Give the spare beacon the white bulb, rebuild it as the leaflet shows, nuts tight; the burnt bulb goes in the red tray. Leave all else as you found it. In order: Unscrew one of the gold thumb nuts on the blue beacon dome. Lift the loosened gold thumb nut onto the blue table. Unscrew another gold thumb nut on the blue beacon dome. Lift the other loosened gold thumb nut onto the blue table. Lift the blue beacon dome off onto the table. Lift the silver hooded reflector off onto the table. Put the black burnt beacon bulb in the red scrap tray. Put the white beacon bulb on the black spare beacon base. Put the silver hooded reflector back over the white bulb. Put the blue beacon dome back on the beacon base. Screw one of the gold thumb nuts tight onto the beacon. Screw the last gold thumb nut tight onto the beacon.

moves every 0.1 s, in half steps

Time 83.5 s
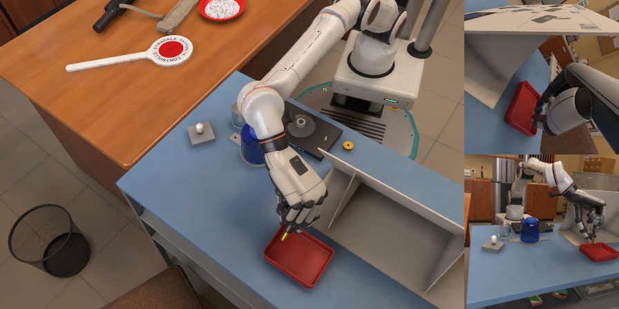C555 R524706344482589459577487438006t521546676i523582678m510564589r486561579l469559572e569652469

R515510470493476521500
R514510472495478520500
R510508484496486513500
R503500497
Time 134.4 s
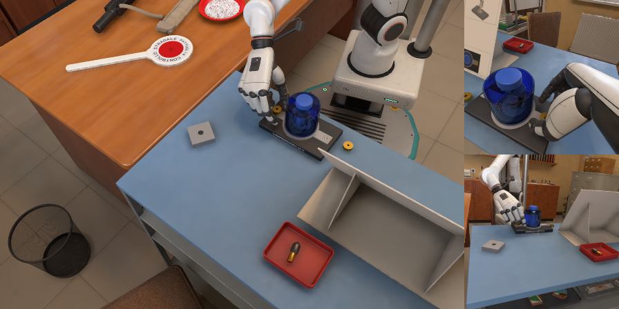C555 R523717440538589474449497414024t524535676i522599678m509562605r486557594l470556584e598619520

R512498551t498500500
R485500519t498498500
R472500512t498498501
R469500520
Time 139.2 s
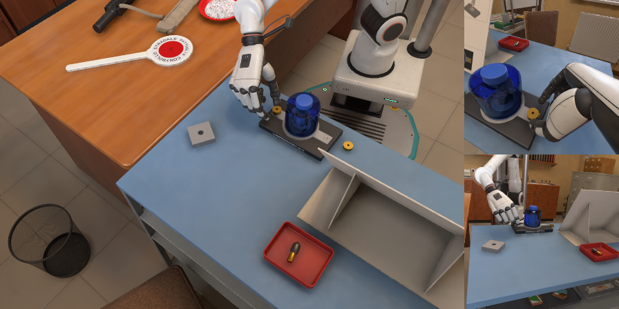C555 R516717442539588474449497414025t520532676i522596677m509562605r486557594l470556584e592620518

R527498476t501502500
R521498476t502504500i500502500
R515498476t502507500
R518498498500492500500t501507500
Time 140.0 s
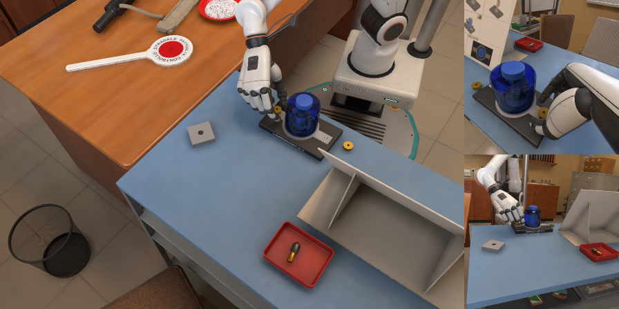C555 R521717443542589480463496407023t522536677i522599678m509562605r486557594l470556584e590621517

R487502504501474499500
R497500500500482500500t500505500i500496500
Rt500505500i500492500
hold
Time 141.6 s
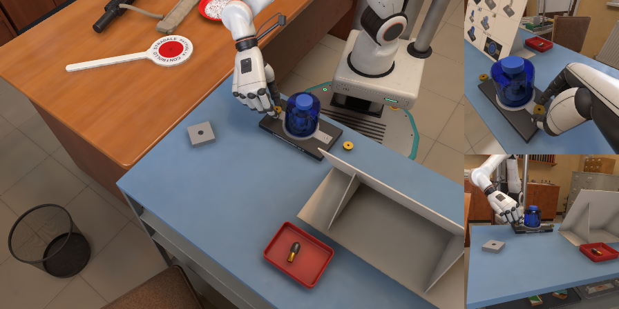C555 R519718443544589486476497403008t522546677i522588679m510562594r486558584l470558576e584623515

R503496500m500500496r499501496l500501497
hold
Rm500501497r499502498l500501498
hold
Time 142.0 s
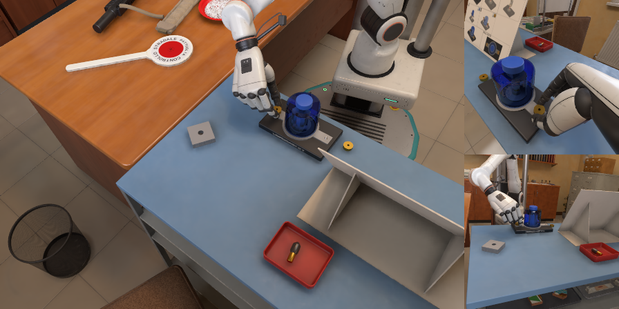C555 R519718443544589486476497403008t521546677i522588679m510563590r486559580l469559573e584623515

Rm499502499r500502499
R501496501499506499500
R501498504499518499500
R503498506500528500500
R503496506501532501500
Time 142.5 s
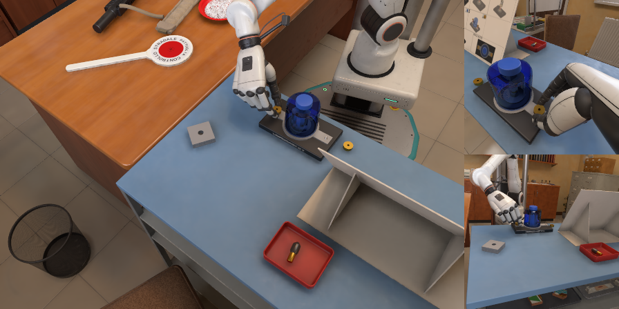C555 R519718444544588482467497406009t520546676i522588679m509564589r486560580l469559572e588621517

R503496506501534501500
R503498506501534501500t506525492
R500498506499528501500t507523493i504475491r500501499
R500498503499514501500
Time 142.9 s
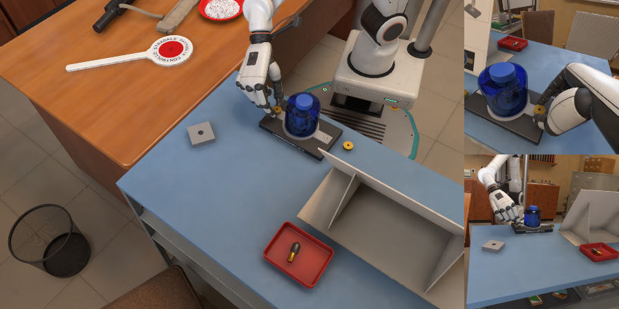C555 R519718444538588471443497418008t518547676i522588679m509564589r486561580l469559572e598619520

R500498503
hold
Rt507524492i504474491
R500498503501506501500
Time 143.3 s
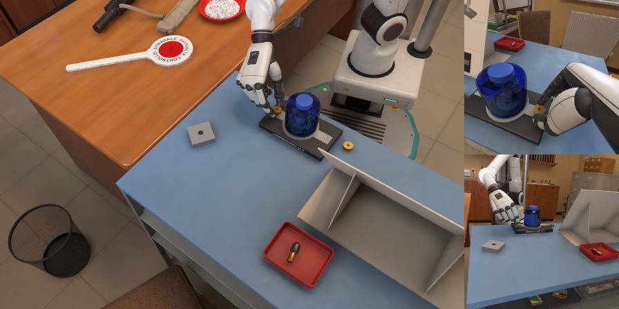C555 R519718444537588470441497419008t519547676i522588679m509564589r486561579l469559572e599619521

R501498504501518501500
R504498504500526500500
R504498504500530500500
R503498506500526500500
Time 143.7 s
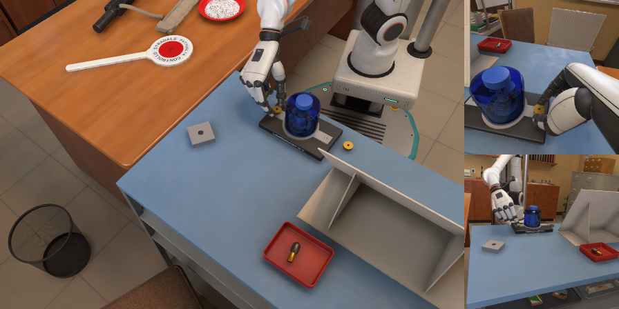C555 R519717444531588464429497430008t519547676i522588679m509564589r486561579l469559572e606618523

hold
R501498501501504501500
hold
Rt508524492
Rt505514496i502484495
R500496503t501502499i501497499
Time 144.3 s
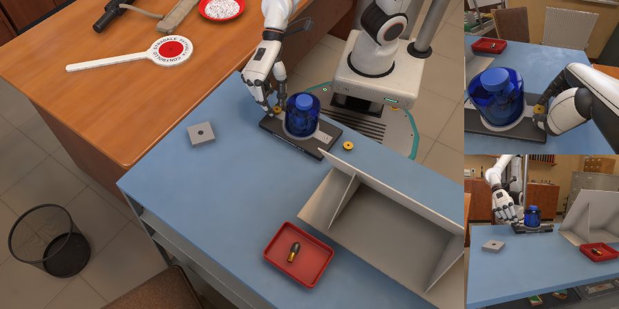C555 R519717444529588463425497434008t519547676i522588679m509564589r486561579l469559572e609618524

Rt500499500i500501500
Rt500499500i500501500
R501498501t500498500i499501500
Rt500498500i499502500
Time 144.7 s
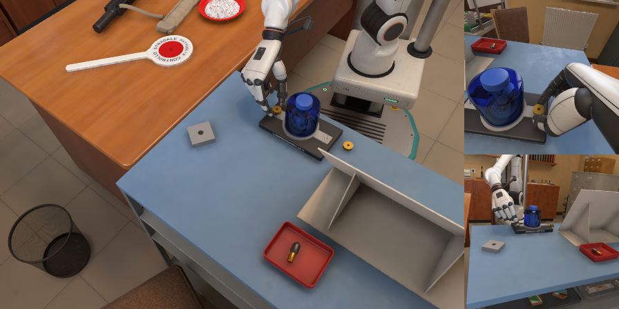C555 R519717444529588463425497434011t519545676i522591679m509564589r486561579l469559572e609618524

R500498500t501493500i499506499m500498504r500498503l501498503
R500498500t502490500i500510498m500499505r500499505l500499505
Ri500507499m500498511r500495507l501496505
Ri500503500m500500507r500498508l501498506
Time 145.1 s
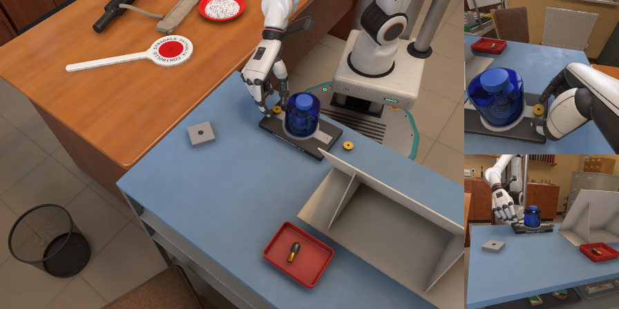C555 R519717444529588463425497434024t520536676i521599678m509562595r486559585l469557577e609618524

Rt501498500m500500504r500500505l500500505
Rm500500503r500501505l500500504
Rm500500503
R500500500m500500503r500500503l501500502
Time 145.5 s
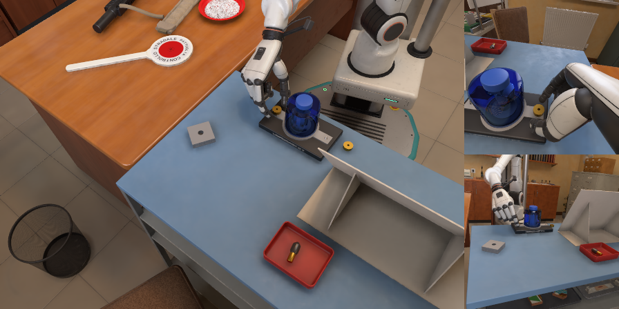C555 R519717444529588463425497434025t521534676i521600678m509562601r486558591l469556582e609618524

Rm500500503r500499502l501500502
Rm500500503
Rm500500503
Ri500499500
hold
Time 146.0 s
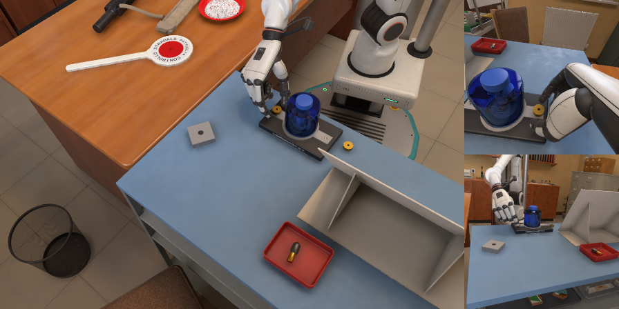C555 R519717444529588463425497434025t521534676i521600678m509561605r486557594l470556584e609618524

R500500500500490500500
R499500499500478500500
R497500497500472500500
R497500497500468500500
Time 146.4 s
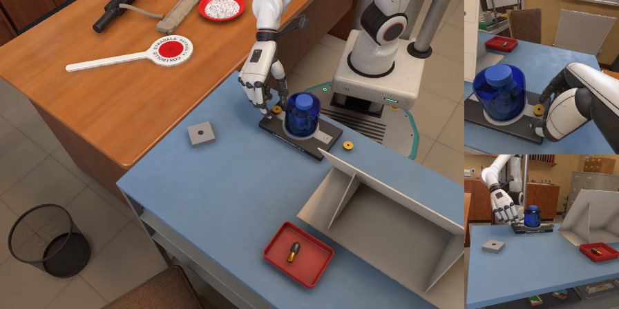C555 R519717444534589469437497423025t521534676i521600678m509561605r486557594l470556584e604618522

R499500496499466499500
R499500496499464499500
R499500496499464499500
R499500496499464499500i500498500
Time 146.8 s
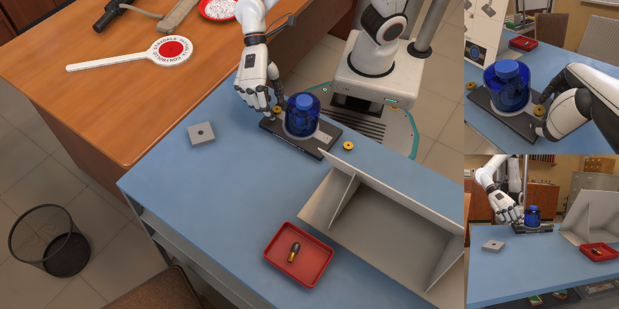C555 R519718444541589479460497408025t521534676i521600678m509561605r486557594l470556584e592620518

R499500496500468500500t500504501i500495500
R500500497501474499500i500494500
R501498499500484497500t500504500i500494500
R500498500499494499500t500506500i500494500
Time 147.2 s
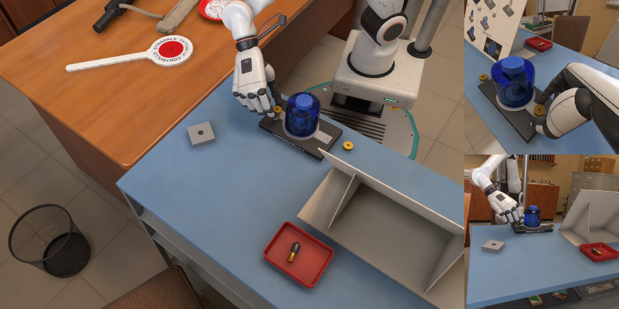C555 R519718443545588486476497403018t521538677i522593678m509561605r486557594l470556584e584623515

Rt500506500i500494500
Ri500494500
Rt500505500i500494500
Rt500502500i500498500
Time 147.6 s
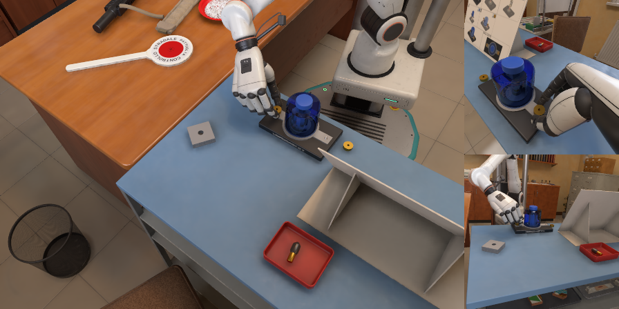C555 R519718443545588486476497403010t521543677i522588679m509562605r486557594l470556584e583623515

Rt500508497i501491497m500500499r500500499l500500499
Rt502517495i503482494m500500496r500500496l500500497
Rt502526491i504474490m500499495l501500496
Rm500500495r500500496l501501496
Rm500500495r500500496l501501496
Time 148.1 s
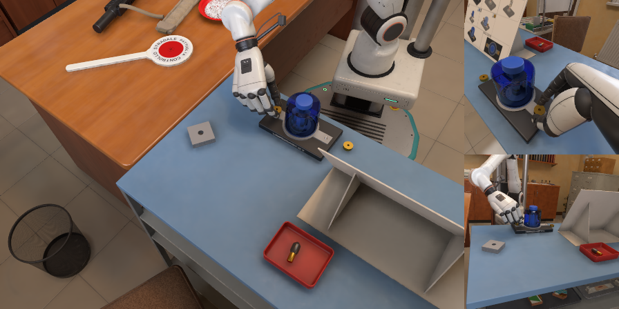C555 R519718443545588486476497403008t521545676i522587678m509561601r486557589l470556580e583623515

Rt503525492m500500495r500500496
Rm500500496r499501496l500501497
Rm500500496r499501496l500501497
Rm500500496r500501496l500501497
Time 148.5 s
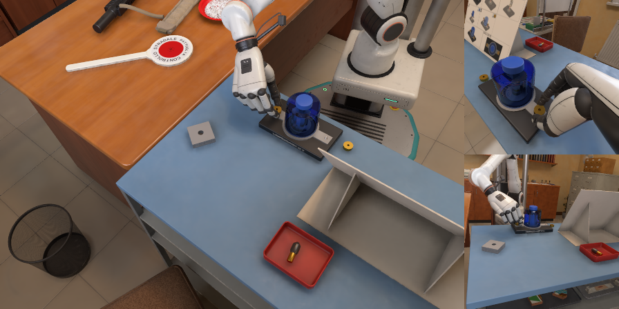C555 R519718443545588486476497403008t521545676i522587678m509562595r486557584l470558576e583623515

hold
Rm500501496r500501497l500501497
hold
Rr499502498l500501498
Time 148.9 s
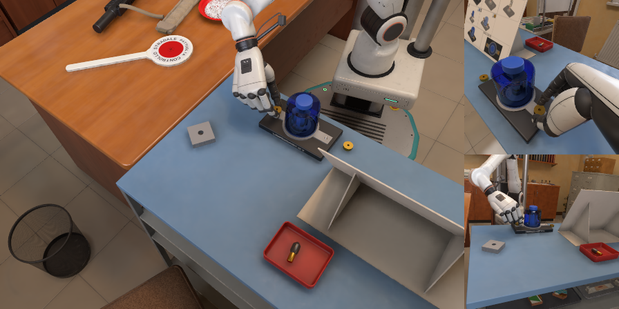C555 R519718443545588486476497403008t521545676i522587678m510563590r486558581l469559573e583623515

Rm500501499r499502499
R500496503500504500500
R501496504500518500500r500502499
R500496506500530500500
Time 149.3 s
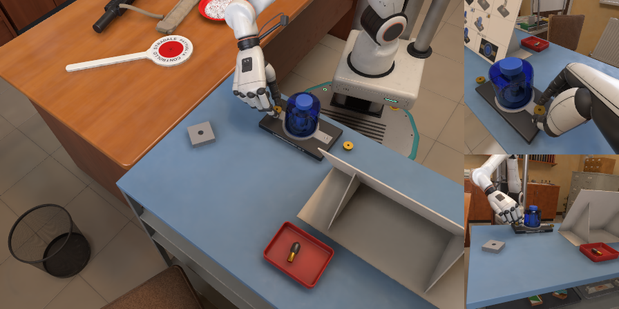C555 R519718443544588482468497405009t520545676i522587678m510564589r486560579l469559572e586622516

R502496507499534501500
R500496508500534503500
R500498508501536501500
R499498507501530501500t506524492
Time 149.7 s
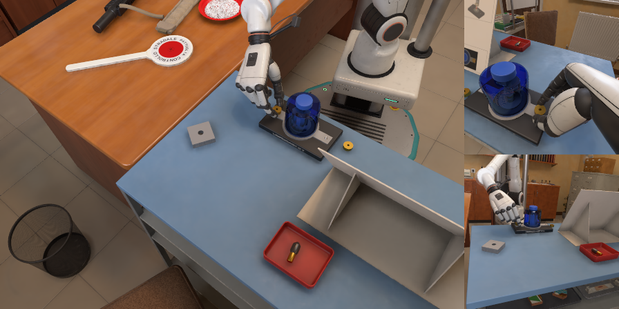C555 R520718444539588472445497417009t519546676i522587678m510564589r486561579l469559572e596619520

R497496506500516503500
hold
hold
R497498506501514501500
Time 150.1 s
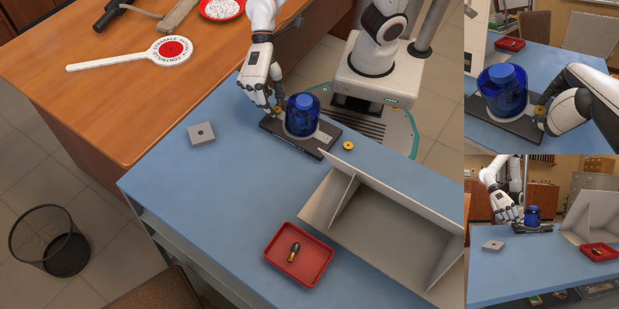C555 R520718444537588470441497419009t519545676i522587678m510564589r486561579l469559572e599619520

R499498507501526501500
R500496508500530503500t507524492i504475491
R500496508500530503500
R499498507501520501500
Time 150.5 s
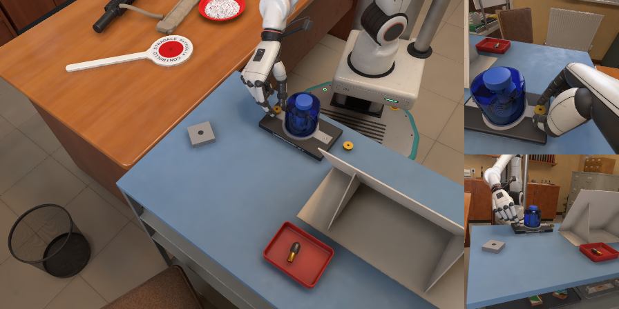C555 R520717444530588464427497431009t519546676i522588678m510564589r486561579l469559572e608618523

hold
hold
R497496506t504517495i503481494
R497494506t501506499i501494499
Rt500499500i500501500
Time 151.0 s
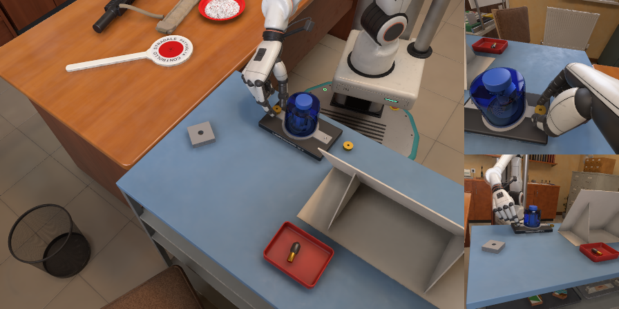C555 R520717444529588463425497434009t522546676i522588679m510564589r486561579l469559572e609618524

R496496504t500499500
R496498504t500498499i499501499
Rt499498499i499501499
Rt499495500i499506500m500499502r500499502l500499502
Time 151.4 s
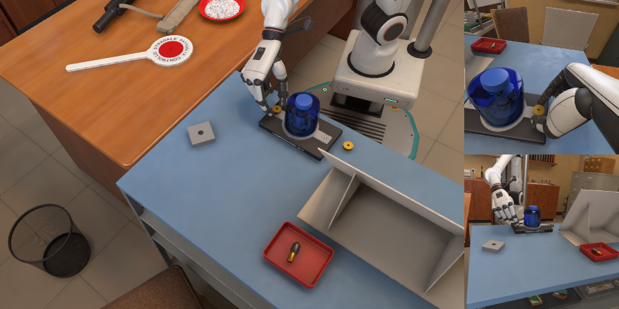C555 R519717444529588463425497434013t522543676i521590678m510564589r486561579l469559572e609618524

Rt500490501i500510500m499501505
Rt500492501m499499506r500497509l500499506
Ri500504500m500496507r500498506l502496506
R503500500t500499500m500498509l501498508
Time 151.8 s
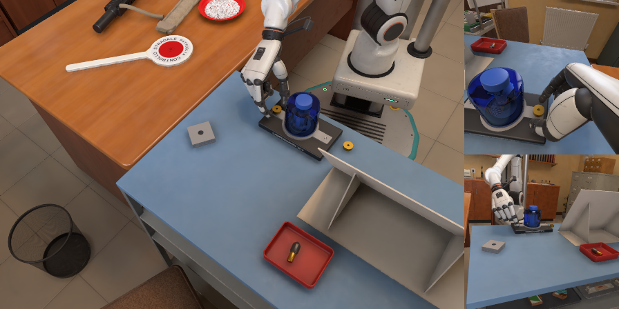C555 R519717444529588463425497434025t521534677i521600678m509561597r486558587l470556578e609618524

R504502499i500499500m500501506r500498505
Rm500502505l500501504
R500500500m500500503
Rm500500503r500500502l501500502
Rr500501502
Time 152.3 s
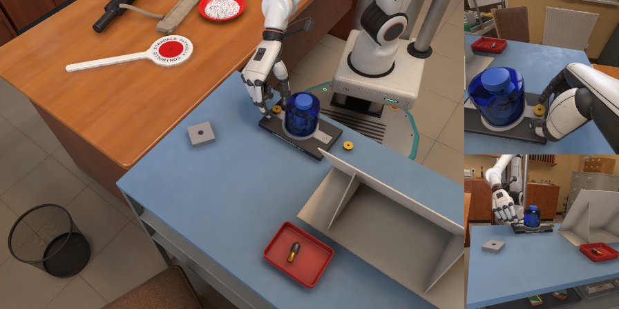C555 R520718444529588463425497434025t521534676i522599678m509562604r486556591l469556583e609618524

R500486500
R500466500
R494440494503498506500
R486418483510494515500r500500501
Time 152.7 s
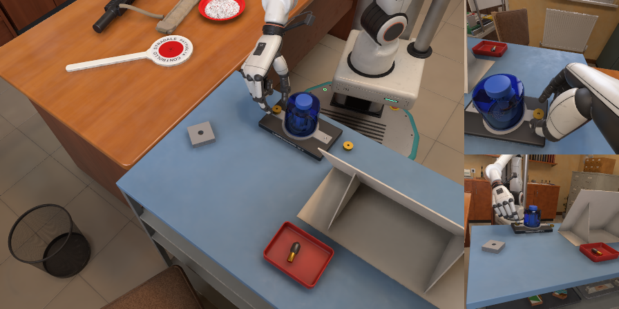C555 R519713444528589463425497434026t521534676i522599678m509562605r486557593l470556585e612618525

R487404470516490524500
R495400459519488527500
R512408447520488528500
R530426437520488528500
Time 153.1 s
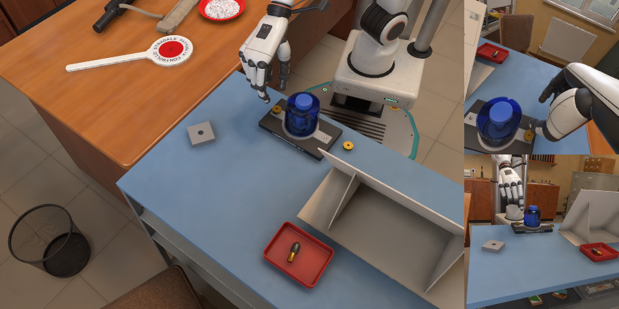C555 R517690436512597479432492427026t521534676i522599678m509562605r486557594l470556585e617618527

R550446431519488529500
R568464424517488528500
R581484425516488524500
R588504429516488524500
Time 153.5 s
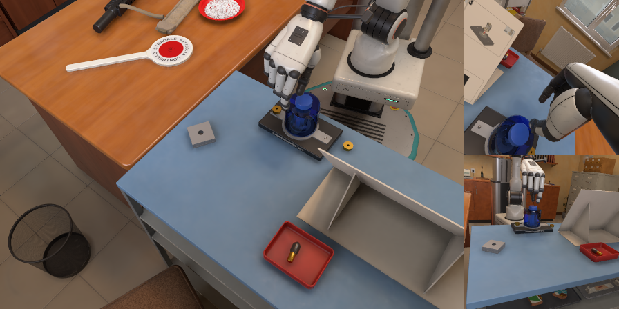C555 R530682420493600493440490420026t521534676i522599678m509562605r486557594l470556585e619618531

R593524442516488524500
R596542456517488525500
R590556470519488527500
R586566483519486527500
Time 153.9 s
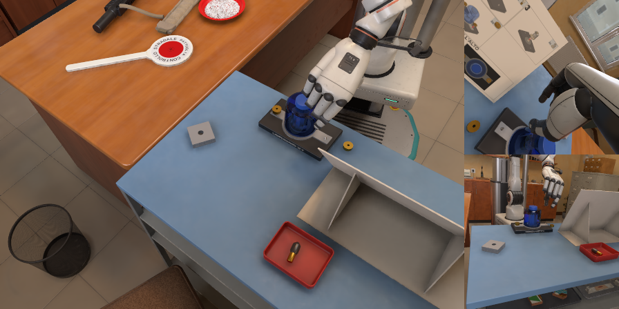C555 R547689411476597504448491415026t521534676i522599678m509562605r486557594l470556585e616618533

R581576495519486527500
R578582503519488527500
R572584509519488527500
R567586515519488524500
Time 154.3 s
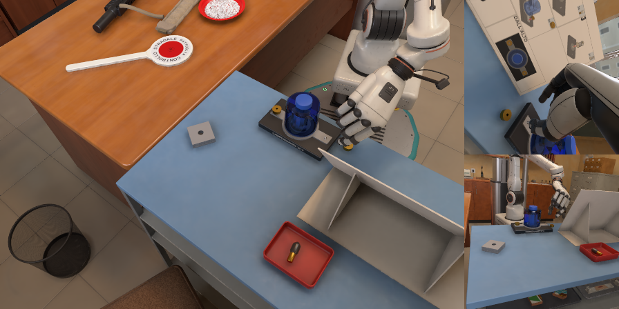C555 R566708411452586516459494409026t521534677i522599678m509562605r486557594l470556585e613618530

R547564512514490517500
R520530505
R503506503
hold
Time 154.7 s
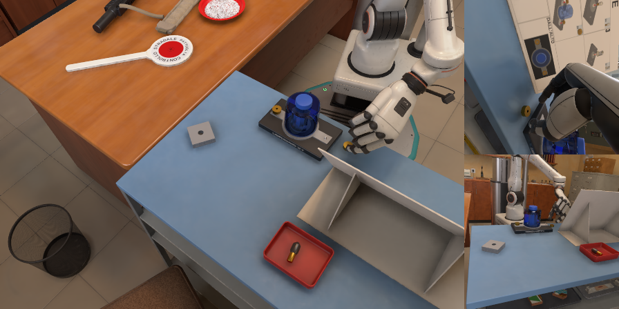C555 R572716412444581519463496407026t521534677i522599678m509562605r486557594l470556585e613618525

hold
R499498501500500500500
R499502501t500503500i500497500
R497520503t500505500i500495500
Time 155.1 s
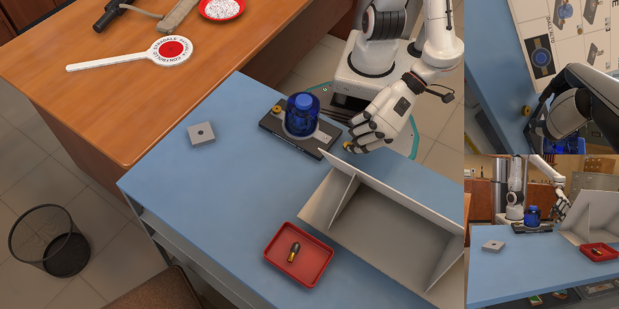C555 R572716412445581519463497407025t521534676i522599678m509562605r486557594l470556585e613618525

R496538504i500495500
R497540503t500504500i500494500
R499528501t500504500i500494500
R499516501i500494500
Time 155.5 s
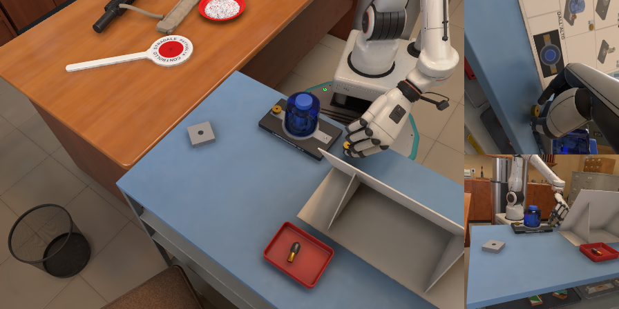C555 R572724413445581519463497407016t522540677i522592678m509562605r486557594l470556585e613618521

Rt500504500i500494500
Rt501504500i500494500
Rt501504500i501494500
Rt501502500i500497499
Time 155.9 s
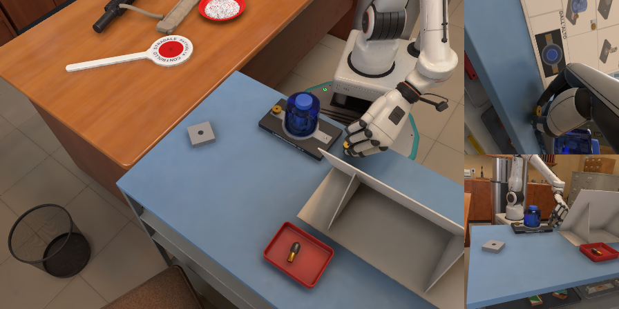C555 R572725412445581519463497407011t521542677i522586679m509562605r486557594l470556585e613618521

Rt501506498i501493497m500500499r499501498l500500499
Rt501510497i501490496m500499495r500500496l500500496
Rt501509498i501492498r500500496l501500496
Rt501506499i500496499m500500495r500500496l501501496
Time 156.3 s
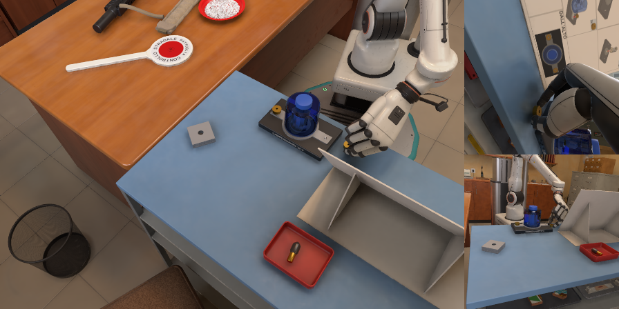C555 R572725412445581519463497407010t520542676i522585678m509562601r486557590l470556581e613618521

Rm500500495r500500496l501501497
Ri501496499r500500496l500501497
R497498503m500500496r500501496l500501497
hold
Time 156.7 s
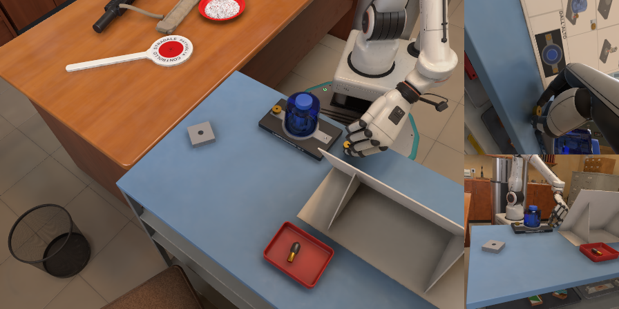C555 R571725413445581519463497407010t520542677i522586678m509562596r486557586l470557577e613618521

R499500501
Rt501505499m500501499r499502499l500500499
hold
R499494501m500500499r499502499
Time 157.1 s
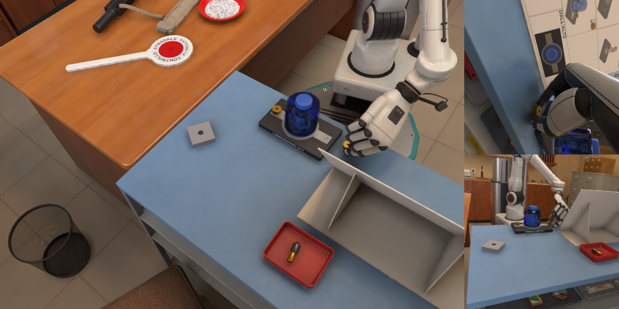C555 R571725413445581519463497407011t520542677i523586678m509563594r486558584l469558576e613618521

R499482501
R496462501t501505499
R489442503
R470438507
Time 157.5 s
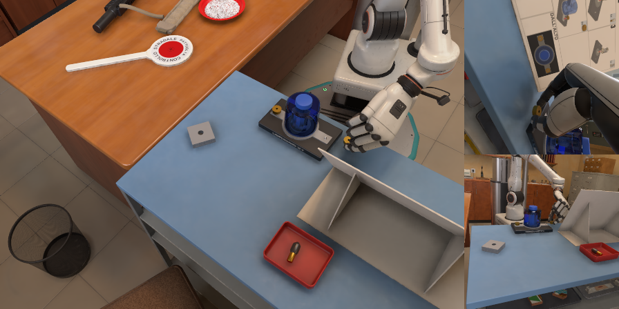C555 R570717413445581519463497407011t521542677i523586678m510563594r486559583l469558576e613618526

R446452512
R434476517500502500500t501506498i500494498
R437496516t501508498i501493498m500501498r500501498l501500499
R455508512t501509498i501492498m500501497r500501497l501501498
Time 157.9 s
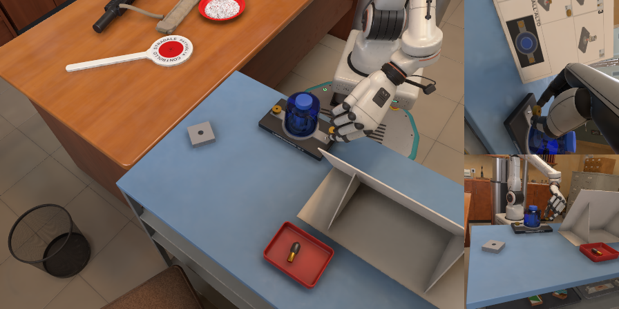C555 R558711416445581519463497407010t521542676i522585678m510563593r486560583l469558576e614618530

R479514505t501510498i501491498m500501497r500501497l500501497
R496514501t501511497i501490497m500500497
Rt501509498i501491497r500501498
Rt501505499i501494498
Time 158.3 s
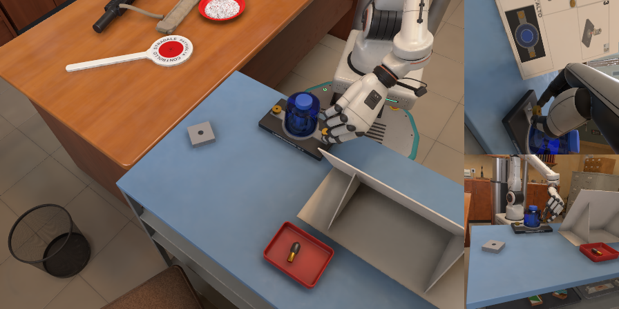C555 R555714416445581519463497407010t521543676i522585678m510564590r486561580l469559573e614618529

Ri501496499m499500501r500500501l501500501
Rt500505499m499500503r500499502l501499502
R500502500m500499503r500499503
R499506499m500499503l501499502
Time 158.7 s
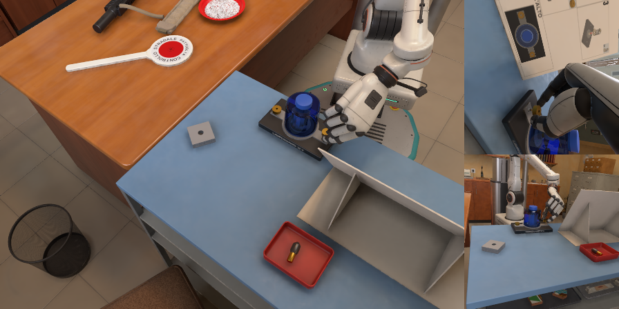C555 R555713416445581519463497407011t521543677i523586678m509563591r486560581l469558574e614618529

R499508499
R499506501
R500504503
R499504501
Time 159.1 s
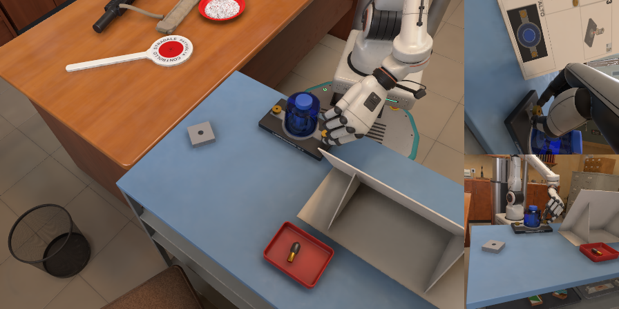C555 R555715416445581519463497407010t521543676i523586678m509562593r486560583l469558575e613618528

R499504501
hold
hold
Ri500494498
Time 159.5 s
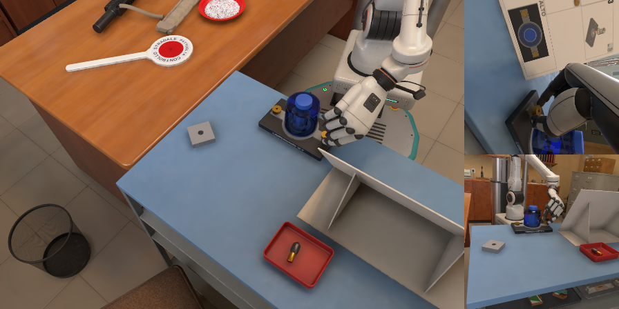C555 R555716416445581519463497407010t521543677i522586678m509563592r486560583l469558575e613618528

Rt500506499i500492498m500501499l500500499
R500500503t500503499i500496499
Rt500499500i501500500m500499500l500500501
R499502501i500501500m500499501l500500501
Rt500498500i500502500
Rt500498500
R501502501t500497500i500503500
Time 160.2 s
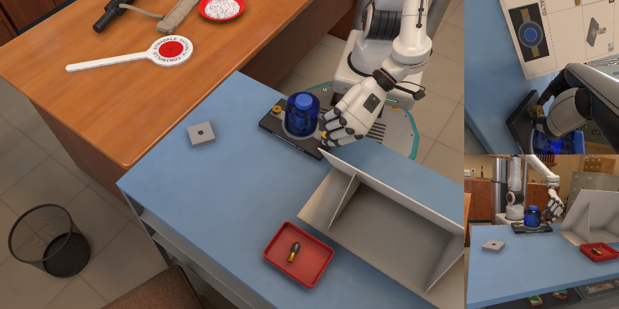C555 R555716416445581519463497407013t521541676i522588679m509562593r486560583l469558576e613618528

R497502503t500492500i499510500m500500503r500499503l501500502
R489500506m500499507r500501505
R477498498t500496500m500500507r499501505l500500502
R466498478m499500507r499501504l500499502
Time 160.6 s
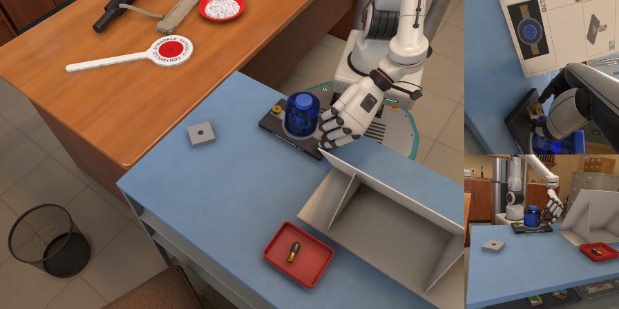C555 R552717416445581519463497407025t521534676i522598679m509561599r486560587l469558578e613618527

R476500473m500500503l500500502
R505500489i500500499m500500503r500499502l501500502
R528496497m500500503r500499502l501500502
R534496491t504504500l500500502
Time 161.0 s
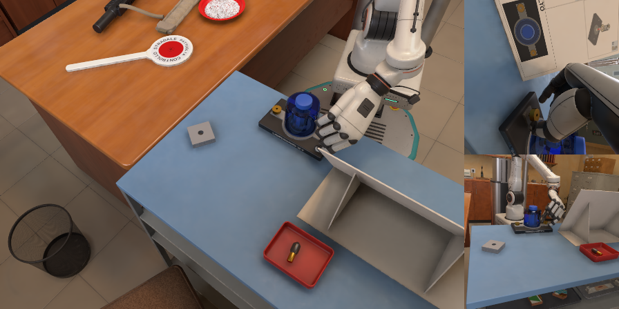C555 R552717413445581520463497407029t518530677i522599678m509561604r485560590l469557580e613618524

R531496483t505506499r500499502l500500502
R527498476t505508499l500500502
R525498500t504510499
R532498553t502509499r500499501l501499501
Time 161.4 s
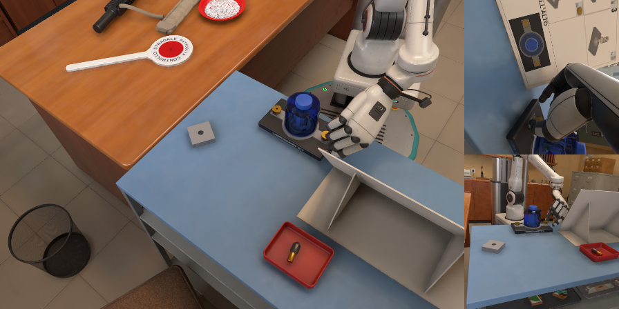C555 R557717410445581519462497407027t523532677i522599678m509561605r485559592l469557582e613618522

R519498572t500502500l501499501
R496498541t498498500r501499501l501499501
R478500512t498497500l501499501
R468500510
